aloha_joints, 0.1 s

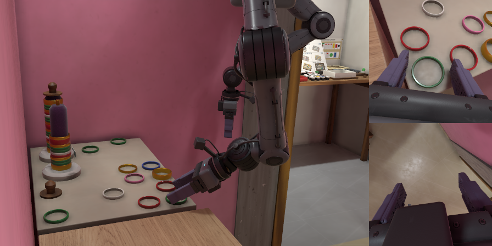R joints -55 9 -12 118 10 -63 6, 79 -215 39, 0 0 -100, 0 -100 0, 94. L joints -10 50 -91 88 71 -15 -125, 190 319 28, 82 0 -57, 0 -100 0, 72. Torso joints 616. Base. Camera 28 1309 519, 14 -95 -29, -99 -15 3
[-0.176, 0.869, -1.581, 1.529, 1.232, -0.260, -2.180, 0.77, -0.954, 0.164, -0.217, 2.060, 0.183, -1.092, 0.096, 1.00, 0.616, 0.000, 0.000, 0.000]

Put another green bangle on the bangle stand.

[-0.175, 0.851, -1.577, 1.494, 1.220, -0.256, -2.163, 0.77, -0.954, 0.164, -0.217, 2.060, 0.182, -1.092, 0.096, 1.00, 0.616, 0.000, 0.000, 0.000]
